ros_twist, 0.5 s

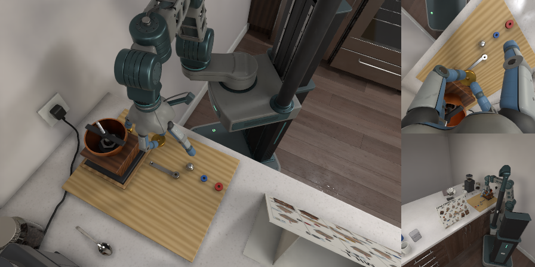R 404 283 1076, 0 0 -100, 64 77 0, 21, tips 0 -20 156, 104 0 153, 0 20 156, -98 0 156. Base. Camera 377 648 1699, -13 -49 -87, -97 24 1

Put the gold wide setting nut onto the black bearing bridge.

twist: {linear: {x: 0.085, y: -0.031, z: 0.108}, angular: {x: 0.00, y: 0.00, z: 1.80}}
gripper: {position: 0.006}
thumb: {thumb_x: 0.000, thumb_y: 0.000, thumb_z: 0.000}
index: {index_x: -0.009, index_y: 0.000, index_z: 0.004}
middle: {middle_x: 0.000, middle_y: 0.000, middle_z: 0.000}
ring: {ring_x: 0.000, ring_y: 0.000, ring_z: 0.000}
cmd_vel: {linear: {x: 0.000, y: 0.000}, angular: {z: 0.000}}
